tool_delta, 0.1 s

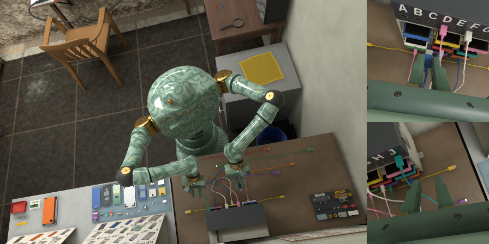R -185 1356 158, 1 83 -56, -100 1 -1, 25. L 32 1355 202, 9 76 -64, -99 1 -13, 14. Base. Camera 1577, -17 91 38, 98 18 0

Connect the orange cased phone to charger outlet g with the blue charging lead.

R488545496494494508500 L513554508499500500486 B500500500
